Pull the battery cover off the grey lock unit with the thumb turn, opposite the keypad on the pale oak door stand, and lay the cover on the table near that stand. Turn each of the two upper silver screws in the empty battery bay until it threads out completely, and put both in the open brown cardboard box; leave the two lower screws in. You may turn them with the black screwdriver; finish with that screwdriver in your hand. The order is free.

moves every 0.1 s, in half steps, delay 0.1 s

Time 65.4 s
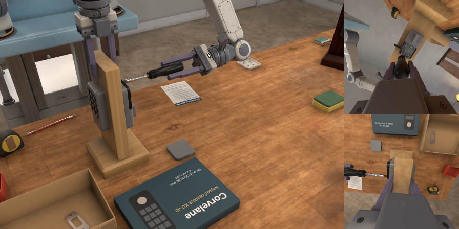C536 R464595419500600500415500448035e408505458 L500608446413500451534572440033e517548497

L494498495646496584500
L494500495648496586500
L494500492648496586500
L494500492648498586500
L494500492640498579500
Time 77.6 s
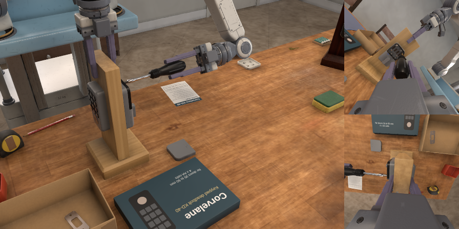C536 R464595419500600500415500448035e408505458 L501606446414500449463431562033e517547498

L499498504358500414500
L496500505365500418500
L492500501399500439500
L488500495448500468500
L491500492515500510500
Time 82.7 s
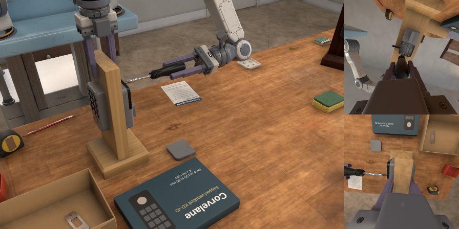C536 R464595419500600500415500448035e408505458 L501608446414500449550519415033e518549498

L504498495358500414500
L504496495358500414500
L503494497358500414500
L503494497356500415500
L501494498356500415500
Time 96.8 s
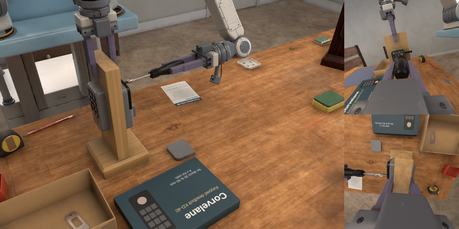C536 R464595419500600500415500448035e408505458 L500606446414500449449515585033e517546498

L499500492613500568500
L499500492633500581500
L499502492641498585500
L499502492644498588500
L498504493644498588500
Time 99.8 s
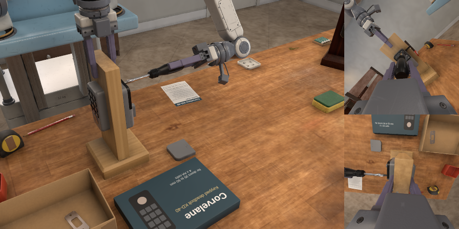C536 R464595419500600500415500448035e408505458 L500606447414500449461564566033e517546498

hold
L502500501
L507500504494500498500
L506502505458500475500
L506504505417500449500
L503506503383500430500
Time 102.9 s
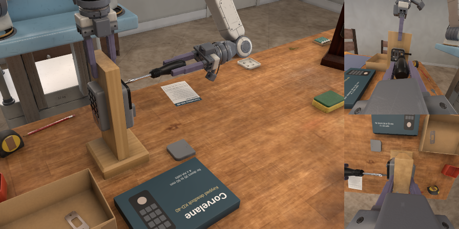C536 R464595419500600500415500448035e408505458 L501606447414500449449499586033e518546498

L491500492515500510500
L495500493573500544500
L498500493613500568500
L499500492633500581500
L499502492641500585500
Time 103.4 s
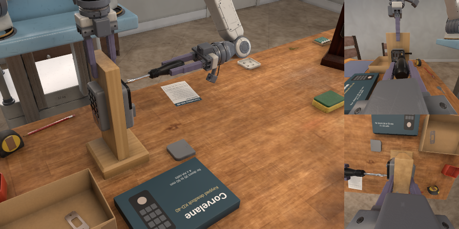C536 R464595419500600500415500448035e408505458 L501606446414500449451472582033e517546498

L499502492644500588500
L498504493644500588500
L498504493645500589500
L498504496645498589500
L498504496645498589500
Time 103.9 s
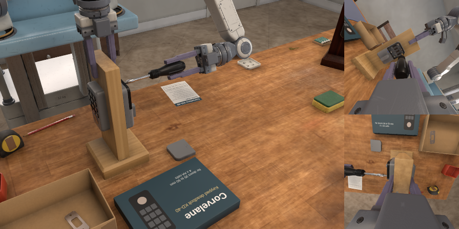C536 R464595419500600500415500448035e408505458 L501607445414501449490402515033e517547497

L497506497644498588500
L497506497644498588500
L496504499645496589500
L496504499645496589500
L494504500647496587500
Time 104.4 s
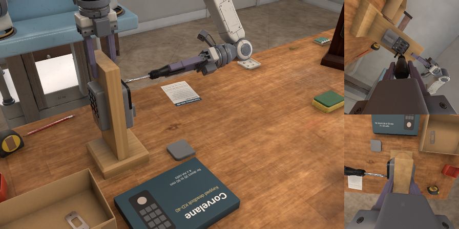C536 R464595419500600500415500448035e408505458 L501608446413501450540440430033e518548497

L494502500645496586500
L494502500645496586500
L494500500645498586500
L496500499647498587500
L496498499647498587500
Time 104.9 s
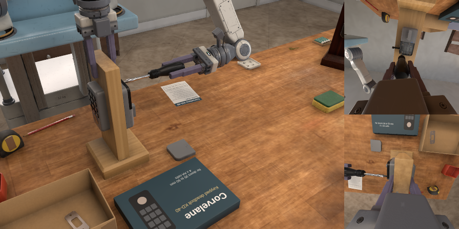C536 R464595419500600500415500448035e408505458 L500608447413500450545546423033e518548498

L496498499647498587500
L496496499646498584500
L497496497646498584500
L497496497646498584500
L497496495645498586500
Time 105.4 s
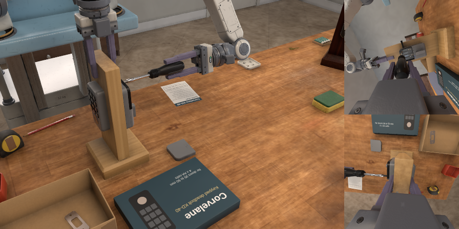C536 R464595419500600500415500448035e408505458 L500607447414499449499600501033e518547498

L497496495641500582500
L497498495604500561500
L497500495564500537500
hold
hold
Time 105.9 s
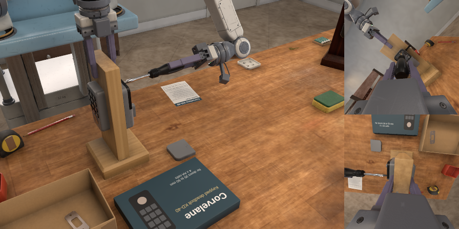C536 R464595419500600500415500448035e408505458 L500606447414500449461566564033e517546498

hold
hold
L502500501
L506500505494500495500
L506502505458500475500
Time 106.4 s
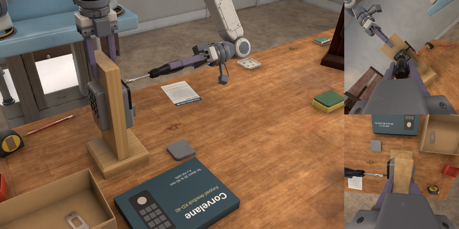C536 R464595419500600500415500448035e408505458 L501606447414500449461564566033e517546498

L506504505417500449500
L503504503383500430500
L502506501367500422500
L500506500361500416500
L501506498359500415500
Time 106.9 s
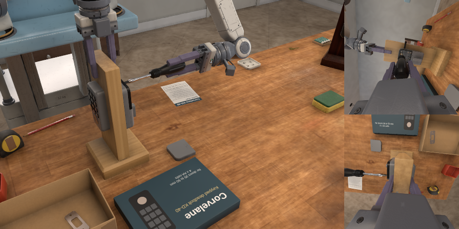C536 R464595419500600500415500448035e408505458 L501607448414500449497600506033e518547499

L503504497358500414500
L503504497356500415500
L504504495356500415500
L504504495356500415500
L504502495358500414500
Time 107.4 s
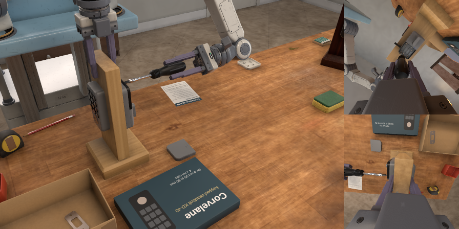C536 R464595419500600500415500448035e408505458 L502608447414500449544550426033e518548498

L502500494358500414500
L502498494358500414500
L502496494358500414500
L504496495358500414500
L503496497358500414500
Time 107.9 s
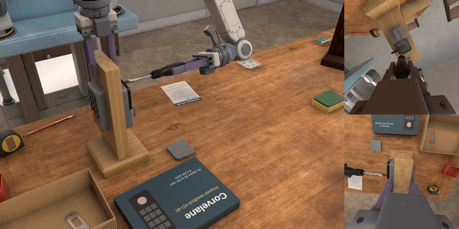C536 R464595419500600500415500448035e408505458 L502608446414500449543445429033e518548498

L501494498358502414500
L501494498358502414500
L500494500356502412500
L500494500355500414500
L499494502356500415500
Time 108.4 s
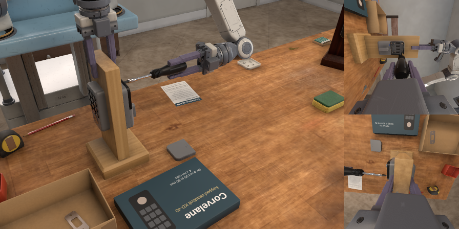C536 R464595419500600500415500448035e408505458 L502607446414500449493401511033e518548498

L500496503356500415500
L499496504358500414500
L499498504358500414500
L498498506358500414500
L496500505364500419500
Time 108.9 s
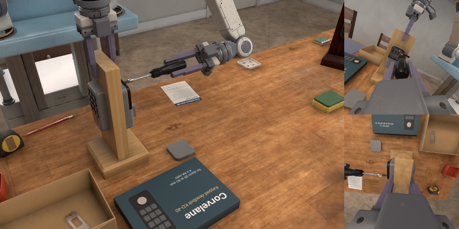C536 R464595419500600500415500448035e408505458 L502606447414500449451468581033e518547498

L493500499399500439500
L490500496447500470500
L491500492515500510500
L495500493574500546500
L498500493613500568500
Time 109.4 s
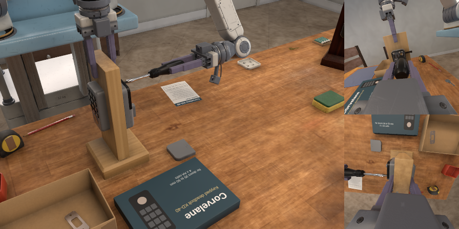C536 R464595419500600500415500448035e408505458 L501606446414500449449500586033e517546498

L499500492633500581500
L499502492641500585500
L499502492644500588500
L500504494644500588500
L500504494644500588500
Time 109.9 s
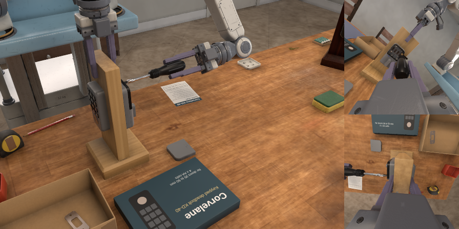C536 R464595419500600500415500448035e408505458 L501607446414501449474413542033e517547498

L498506496644498588500
L497506497645498589500
L497506497645498589500
L497504497645498589500
L496504499644498588500
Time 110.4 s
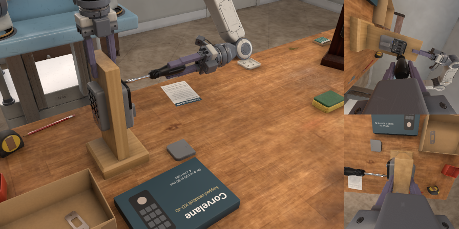C536 R464595419500600500415500448035e408505458 L501608446414501450528418451033e518548497

L496504499644498588500
L494504500645498589500
L494502500645496589500
L494500500647498587500
L494500500645498586500
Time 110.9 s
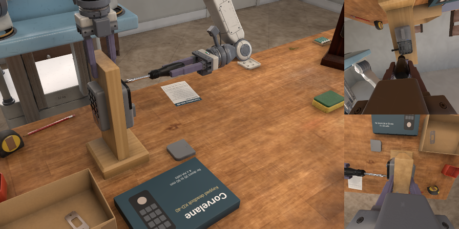C536 R464595419500600500415500448035e408505458 L501608446413500450550514414033e518548498

L494498500645498586500
L494498500645498586500
L494496500645498586500
L496496499645498586500
L496496499647498587500
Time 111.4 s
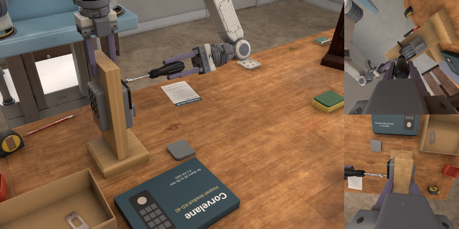C536 R464595419500600500415500448035e408505458 L500607447414500449515595473033e518547498

L497496497647500587500
L498496496647500587500
L498496496639500581500
L498496496604500561500
hold
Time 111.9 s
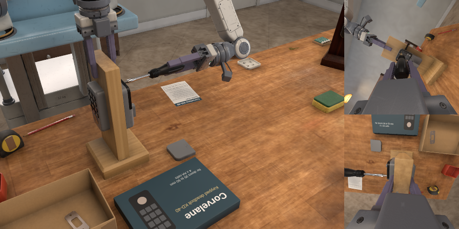C536 R464595419500600500415500448035e408505458 L500606447414500449465574558033e517546498

L497500497528500516500
L497500497
hold
hold
hold
L498500499
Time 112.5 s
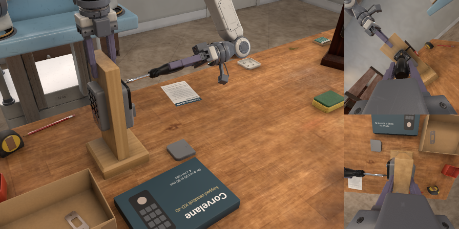C536 R464595419500600500415500448035e408505458 L500606447414500449460564566033e517546498

L501500498
L504500501
L506500502
L509500505
L521500513
L530500518
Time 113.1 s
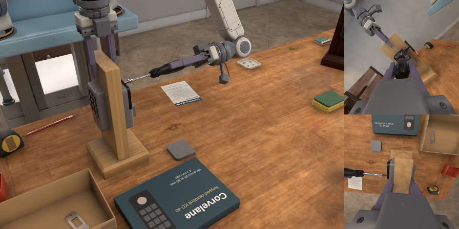C536 R464595419500600500415500448035e408505458 L502606448414500449460563566033e518547499

L528500516
hold
hold
hold
hold
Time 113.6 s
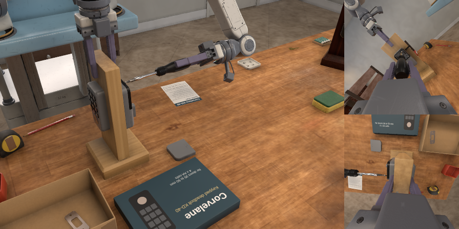C536 R464595419500600500415500448035e408505458 L505606450414500449460563566033e519548501

R503512503500502500521 L509500505
L518500510
R503504500 L528500516
R500492500 L537498519
R501470498 L542498515
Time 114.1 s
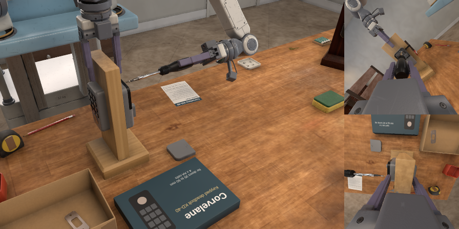C536 R465596419500600500414500449056e408505458 L509606452414500449460563566033e520550502

R502440501500504500500 L545494510
R510414506500520500500 L539494504
R518406513500536500500 L531496501
R518428513500534500500
R512458508500524500500 L508498499
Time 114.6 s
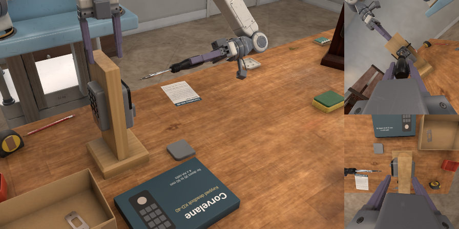C536 R467582420500600500408500461056e407503460 L516606453414500449460563566033e522554504

hold
hold
hold
hold
R509500505500516500500
R519500511500536500500
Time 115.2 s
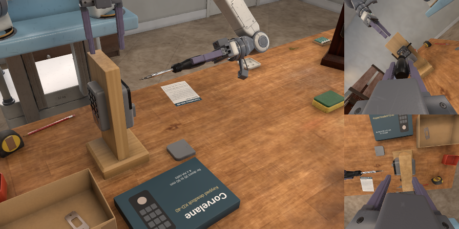C536 R467580421500600500406500467056e407503460 L516606453414500449460563566033e522554504

R534500522500562500500
R545500528500580500500
R552500532500594500500
R553504533500600500500
R549514532500602500500
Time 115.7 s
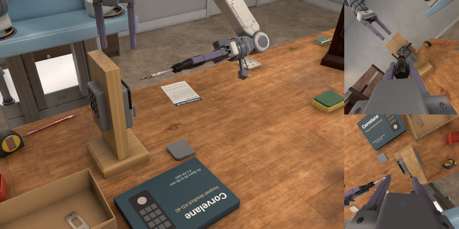C536 R476580426500600500401500517056e412506461 L516606453414500449460563566033e522554504

R542530531500604500468
R536546529500604500500
R530558529501602498500
R526570525501586498500
R518578519500568500500
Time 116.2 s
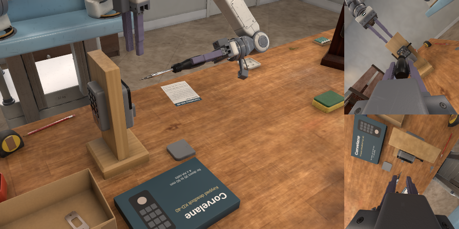C536 R483589431500600500434500575024e418510462 L516606453414500449460563566033e522554504

R511576512500544500500
R505566507
R502544501
hold
hold
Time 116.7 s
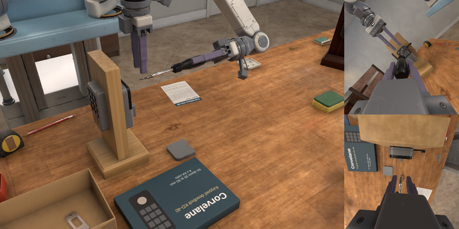C536 R484600433499600500449499586024e421513462 L516606453414500449460563566033e522554504

R500502500
hold
hold
R500512500
R500526500
R497534500
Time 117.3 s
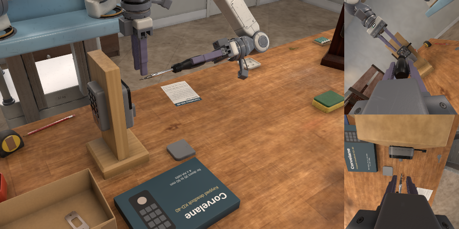C536 R484602433500600500449500586024e422514461 L516606453414500449460563566033e522554504

R497534500
R498526499
R498522499
hold
hold
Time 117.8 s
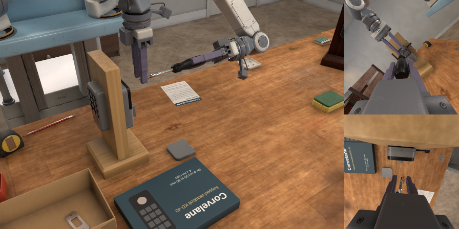C536 R484607433500600500449499586024e423515461 L516606453414500449460563566033e522554504

hold
hold
R500500500498500499476
hold
hold
R502498501500500500500
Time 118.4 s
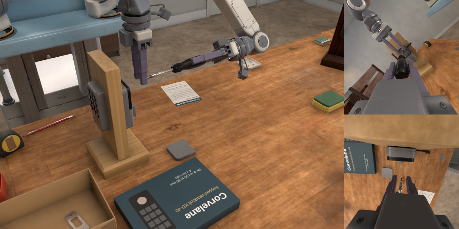C536 R484608433500600500449500586012e423515461 L516606453414500449460563566033e522554504

hold
hold
R500500500
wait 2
L507500504487500491500
L515500510472500481500
L524500515452500469500
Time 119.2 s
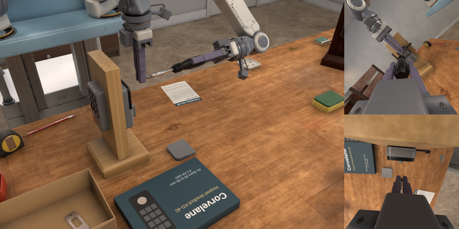C536 R484608433500600500449500586005e423515461 L517606453414500449462566565033e522554505

R500494500 L525500517438500462500
R500470500 L517500514423498454500
R500436500 L505502510414496449500
R500390500 L496504505410494446500
R495360496 L492504501407494443500
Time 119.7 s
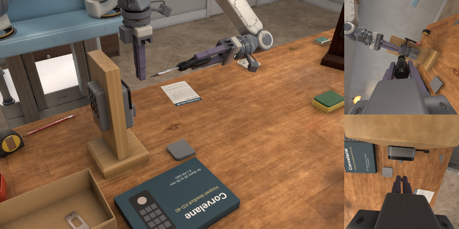C536 R484602433500600500449500586005e421513462 L520606456415500448484595527033e523555507

R474358472 L489506498406494440500
R443380443 L485504495406494440500
R413420411 L482506493408492439500
R393456389 L482504490406492437500
R380482375 L481504489407492436500
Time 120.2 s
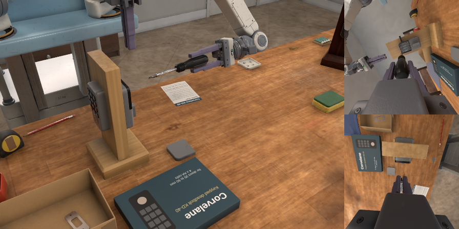C536 R476579424500600500449500586005e411506459 L517607455417500444523591466033e523553507

R377500370 L481504486409492434500
R384524371 L481502486410494433500
R395552374 L481502486410494433500
R412588382 L481502486410494433500
R427614389 L479502484413492433500
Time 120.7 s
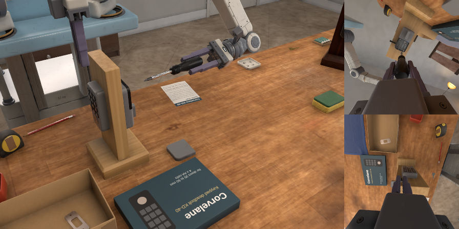C536 R454582399500600500449500586005e403506449 L514608452420500440555538426033e522550506

R437632395 L479500484413492433500
R442640399 L481500486413492430500
R445642402 L482500487414492428500
R445642402 L482500487414492428500
R445642402 L482498490415492427500
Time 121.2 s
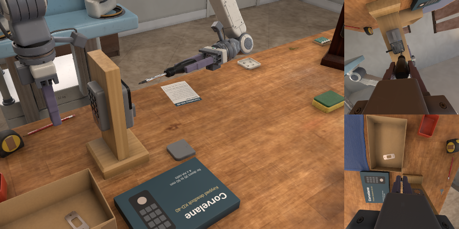C536 R442608379500600501449499586005e403519433 L510608449423499436561466428033e521547505

R446644403 L482496490415494427500
R451650413 L484496494417494425500
R459656428 L485496495418494424500
R472652452 L487496500418492424500
R485638474 L490494502424492426500
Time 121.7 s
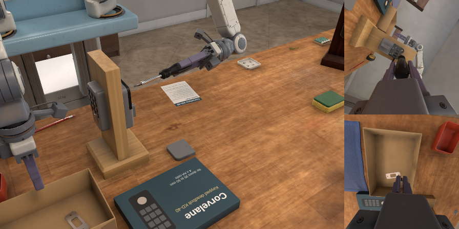C536 R432637362500600501449499586005e402541418 L507608448426500432531411467033e519544504

R495614490 L495496503444494446500
R500588497
R500562500
R500542500 L500498500494500495500
R500530500
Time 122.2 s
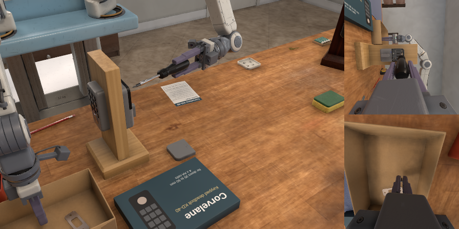C536 R431657360500600500449500586005e404553414 L506607448428500430504400496033e519542505

R500526500
R500518500
hold
hold
hold
